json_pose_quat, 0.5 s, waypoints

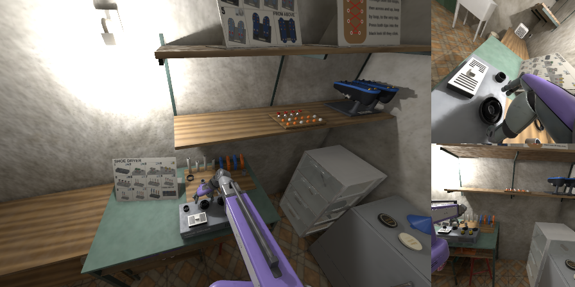R 524 261 126, 0 0 -100, -8 100 0, 77, tips 15 2 122, 24 93 122, 6 93 123, -9 31 78, -18 32 70. Base. Camera 43 175 922, 80 2 -60, 3 -100 0
{"arm": {"position": [0.524, 0.261, 0.126], "rotation": [0.001, -0.041, 0.999, 0.000], "gripper": 0.077, "thumb": [0.015, 0.002, 0.122], "index": [0.024, 0.093, 0.122], "middle": [0.006, 0.093, 0.123], "ring": [-0.009, 0.031, 0.078], "little": [-0.018, 0.032, 0.070]}, "base": [0.000, 0.000, 0.000]}

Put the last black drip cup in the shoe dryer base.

{"arm": {"position": [0.697, 0.352, 0.086], "rotation": [-0.001, 0.248, 0.969, -0.003], "thumb": [0.015, 0.002, 0.121], "index": [0.024, 0.094, 0.122], "middle": [0.006, 0.094, 0.123], "little": [-0.018, 0.032, 0.071]}}
